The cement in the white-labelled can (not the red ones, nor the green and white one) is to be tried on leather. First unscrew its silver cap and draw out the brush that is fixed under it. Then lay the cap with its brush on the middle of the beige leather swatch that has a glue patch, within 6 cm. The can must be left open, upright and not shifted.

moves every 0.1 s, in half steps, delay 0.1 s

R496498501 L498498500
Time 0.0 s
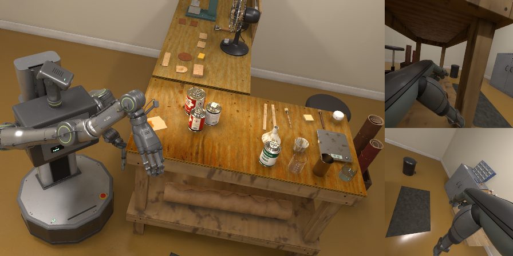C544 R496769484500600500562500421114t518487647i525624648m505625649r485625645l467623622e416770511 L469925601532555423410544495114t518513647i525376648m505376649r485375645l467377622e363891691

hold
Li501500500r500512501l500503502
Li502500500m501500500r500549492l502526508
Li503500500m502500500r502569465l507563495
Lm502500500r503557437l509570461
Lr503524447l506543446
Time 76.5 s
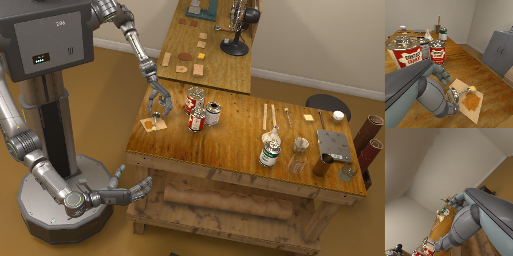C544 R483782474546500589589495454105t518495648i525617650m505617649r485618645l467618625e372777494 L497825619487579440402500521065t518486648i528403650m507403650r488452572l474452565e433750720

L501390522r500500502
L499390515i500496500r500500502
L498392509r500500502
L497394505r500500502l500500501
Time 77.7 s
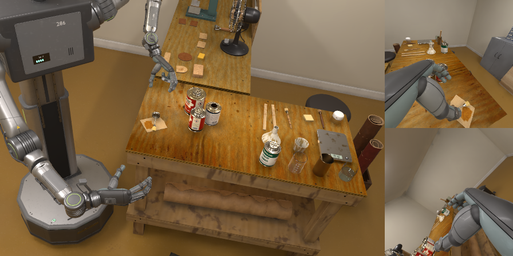C544 R483782474546500589589495454105t518495648i525617650m505617649r485618645l467618625e372777494 L498789623488579440402500521084t518495648i528394650m507394650r488452578l474454571e472693726

hold
hold
hold
hold
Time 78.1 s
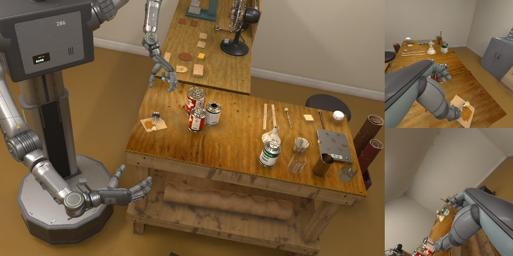C544 R483782474546500589589495454105t518495648i525617650m505617649r485618645l467618625e372777494 L498789623488579440402500520084t518495648i528394650m507394650r488452578l474454571e472693726

L498498500
hold
hold
hold
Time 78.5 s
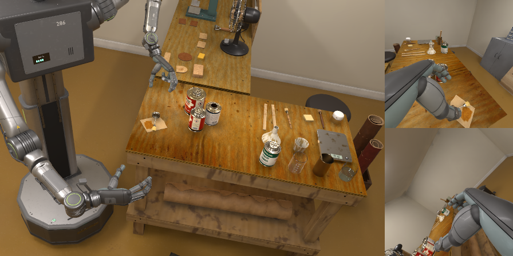C544 R483782474546500589589495454105t518495648i525617650m505617649r485618645l467618625e372777494 L498789623488579440402500520084t518495648i528394650m507394650r488452578l474454571e472693726

hold
hold
hold
hold
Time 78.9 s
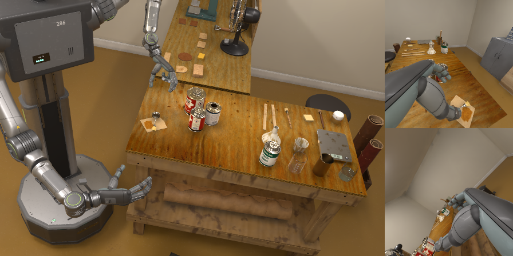C544 R483782474546500589589495454105t518495648i525617650m505617649r485618645l467618625e372777494 L498789623488579440402500520084t518495648i528394650m507394650r488452578l474454571e472693726

hold
hold
hold
hold
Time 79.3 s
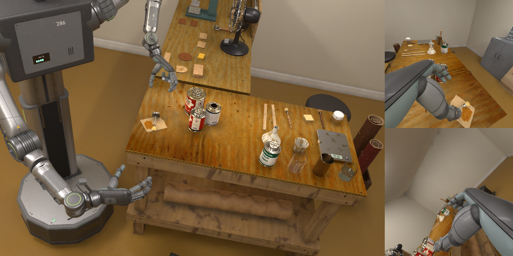C544 R483782474546500589589495454105t518495648i525617650m505617649r485618645l467618625e372777494 L498789623488579440402500520084t518495648i528394650m507394650r488452578l474454571e472693726

hold
hold
hold
hold
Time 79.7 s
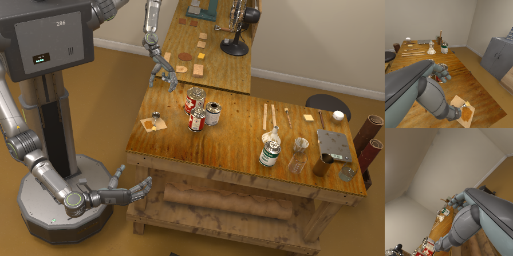C544 R483782474546500589589495454105t518495648i525617650m505617649r485618645l467618625e372777494 L498789623488579440402500520084t518495648i528394650m507394650r488452578l474454571e472693726

done
